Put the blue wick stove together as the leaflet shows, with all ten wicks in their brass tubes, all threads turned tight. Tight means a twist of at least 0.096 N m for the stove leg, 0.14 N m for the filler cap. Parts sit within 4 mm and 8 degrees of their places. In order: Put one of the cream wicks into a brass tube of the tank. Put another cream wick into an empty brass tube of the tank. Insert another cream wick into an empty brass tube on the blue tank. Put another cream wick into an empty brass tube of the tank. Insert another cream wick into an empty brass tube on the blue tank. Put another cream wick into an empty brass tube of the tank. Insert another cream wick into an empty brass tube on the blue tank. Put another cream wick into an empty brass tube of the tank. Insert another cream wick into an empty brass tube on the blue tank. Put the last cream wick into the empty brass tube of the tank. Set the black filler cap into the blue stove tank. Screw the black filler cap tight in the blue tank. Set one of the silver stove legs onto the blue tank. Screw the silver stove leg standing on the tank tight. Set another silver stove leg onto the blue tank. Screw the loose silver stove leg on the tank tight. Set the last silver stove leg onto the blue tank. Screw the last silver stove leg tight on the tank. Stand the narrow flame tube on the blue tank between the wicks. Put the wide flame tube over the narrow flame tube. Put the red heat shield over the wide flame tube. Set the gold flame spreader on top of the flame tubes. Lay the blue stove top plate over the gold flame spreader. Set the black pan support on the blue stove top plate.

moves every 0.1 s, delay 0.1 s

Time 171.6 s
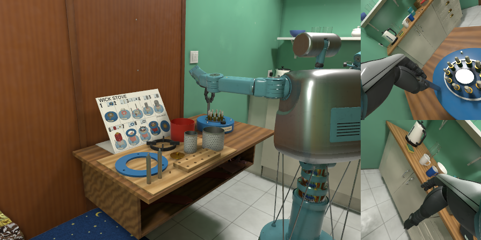C516 R780561679500600500529500596096t515488623i521606624m504606625e803539594 L550589676502600501414502450011t517468624i521443626m504441626e549548599

Lt499503500i500498500m500497500
Lt499506500i500492499m500494500
Lt499509500i499485499m500490500
Lt499506500
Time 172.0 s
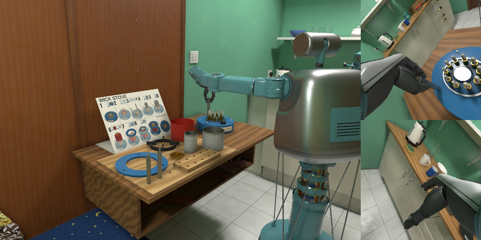C516 R780561679500600500529500596096t515488623i521606624m504606625e803539594 L550589676502600501412502453018t516472625i521440626m504437625e550548601

Li500494500
hold
L500500500500498500500
L500500500499488501500i500501500m501500500e490497485
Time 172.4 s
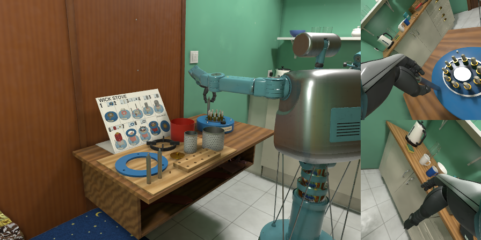C516 R780561679500600500529500596096t515488623i521606624m504606625e803539594 L550590676502600501412502453034t515477625i521428625m503429626e550548602

L501500501498475502500
L501500501497462503500
L501500502497453503500
L501500502496449502500
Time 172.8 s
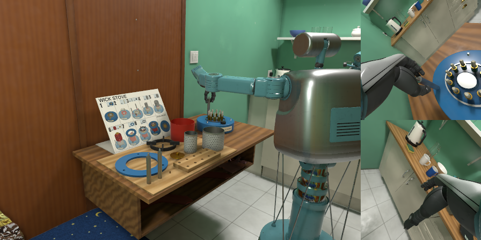C516 R780561679500600500529500596096t515488623i521606624m504606625e803539594 L550590676499600498432497427034t515478625i521429625m504429626e544547592

L501500502496449501500e494488486
L500500503495449501500
L499500503495448500500
L498500502495446499500
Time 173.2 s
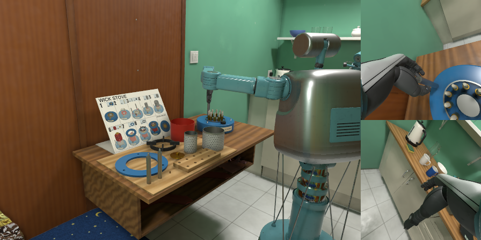C516 R780561679500600500529500596096t515488623i521606624m504606625e803539595 L550590676500600490499490401034t515478625i521429625m504429626e541542586

L497500501496444498500
L497499502496444497500e514491525
L497500501496444496500
L497500499497444495500
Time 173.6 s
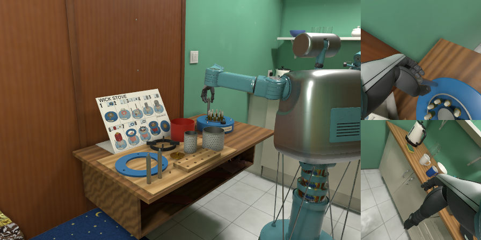C516 R780561679500600500529500596096t515488623i521606624m504606625e803539595 L550590677512598488570483431034t515478625i521429625m504429626e545539594

L497501498498445495500e518497526
L498501498499445495500
L499500497500445495500
L499501496501445495500
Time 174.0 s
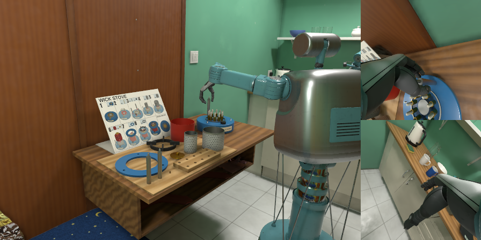C516 R780561680500600500529500596096t515488623i521606624m504606625e803539594 L549590677525597501597475504034t515478625i521429625m504429626e553538604

L499501496502445496500t500498500m500502500e513502514
L501500496503445497500t500494500i500504501m500506500e511501512
L502500496504445497500e507503507
L502501497504453498500t500495500i500505500m500506500
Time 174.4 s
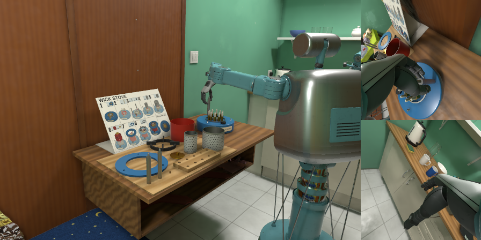C516 R780561680500600500529500596096t515488623i521606624m504606625e803539594 L549590676522595524562468571030t515476625i521430625m504432626e558539611

L502501498503464499500t500495500i500507500m500506500
L502500499502478500500t500495500i500507500m500506500
L500500499501491500500t500495500i500507500m500506500
Lt500500499i500507499m500501499
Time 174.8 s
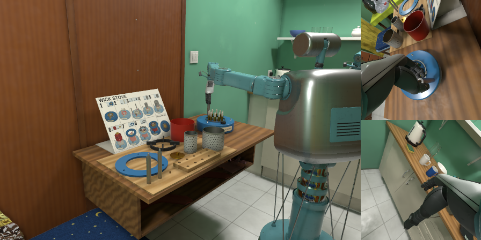C516 R780561680500600500529500596096t515488623i521606624m504606625e803539594 L549590676507593537516463591017t516470625i521438626m504439626e559541611

Lt500495499i500504499m500502499
Lt501489497i500505498m500503498
Lt501486496i499506497m500504498
Lt501488497i499505498
